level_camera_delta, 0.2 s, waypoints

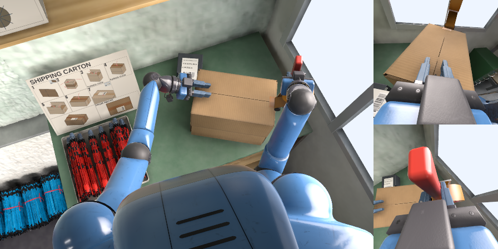R 367 985 566, 19 65 73, 98 -12 -15, 26. L 81 1170 612, 95 32 1, 0 1 -100, 30. Base. Camera 1416, 0 93 37, 100 0 0

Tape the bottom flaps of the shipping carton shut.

R486505505499499498474 L500511500500500503500 B500500500
